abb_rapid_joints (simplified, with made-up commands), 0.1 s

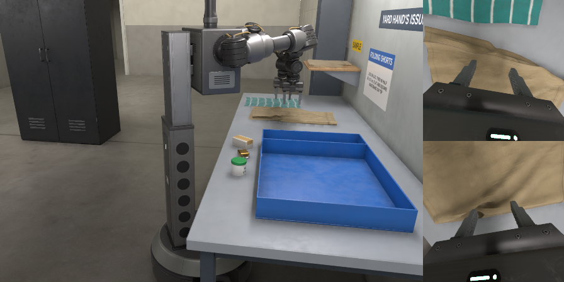R joints 98 -10 -113 73 -60 8 -62, 553 88 927, 12 15 -98, 85 -52 3, 70. L joints 100 24 -119 88 -71 -3 29, 596 267 914, 15 18 -97, 81 -58 1, 70. Torso joints 752. Base. Camera -435 -1537 1359, 29 90 -34, 95 -30 0
T_ROB_R: MoveAbsJ [98.2,-10.2,-112.6,73.1,-59.7,8.3,-62.4], v10, fine, tool0;
T_ROB_R: g_MoveTo 69.9;
T_ROB_L: MoveAbsJ [99.6,23.6,-118.6,88.4,-71.4,-2.8,28.6], v10, fine, tool0;
T_ROB_L: g_MoveTo 70.0;
Set_torso [752.2];
Set_base [0.0,0.0,0.0];

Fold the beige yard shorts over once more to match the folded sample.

T_ROB_R: MoveAbsJ [94.6,-11.5,-114.2,72.9,-59.5,7.7,-62.5], v300, fine, tool0;
T_ROB_L: MoveAbsJ [95.4,19.8,-118.2,74.0,-69.2,4.1,24.3], v600, fine, tool0;
